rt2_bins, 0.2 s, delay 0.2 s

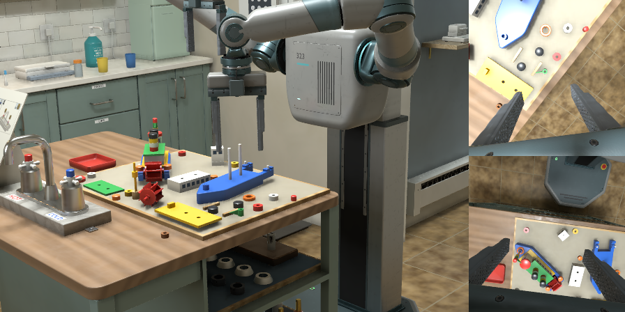R 365 -219 340, 0 1 -100, 0 100 1, 128. L 656 227 188, -1 0 -100, -71 70 1, 83. Base. Camera 1738 1391 611, -65 -71 -27, -73 68 -3

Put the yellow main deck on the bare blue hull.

0 128 128 128 128 128 128 0 147 105 104 128 128 170 90 128 128 128
